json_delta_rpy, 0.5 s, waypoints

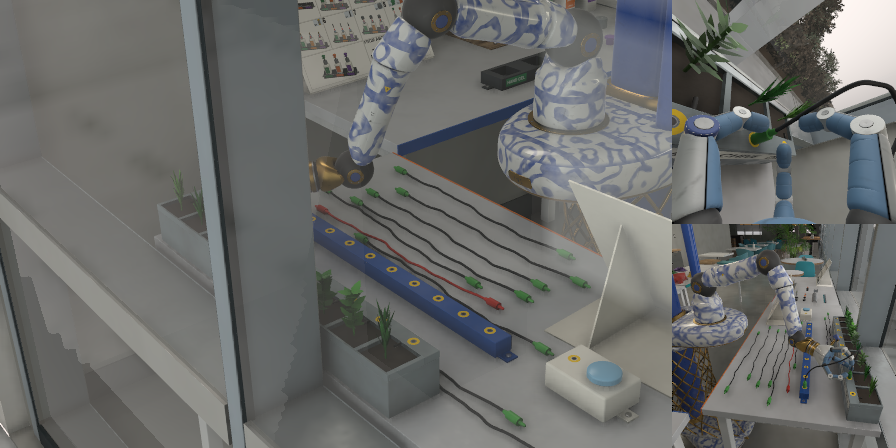R 712 -257 121, 83 -54 -13, -42 -76 49, 36, tips 0 -26 132, 23 13 133, -22 13 133. Base. Camera 1569 1372 1013, -50 -73 -47, -81 58 -5

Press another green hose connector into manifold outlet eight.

{"arm": {"position": {"x": -35.3, "y": 22.7, "z": 9.4}, "thumb": {"thumb_x": 0.0, "thumb_y": -0.2, "thumb_z": 0.0}, "index": {"index_x": -0.3, "index_y": -0.3, "index_z": -0.1}, "middle": {"middle_x": -0.2, "middle_y": 0.0, "middle_z": -0.1}}, "base": {"forward": 0.1, "left": 0.0, "turn_left": 0.0}}
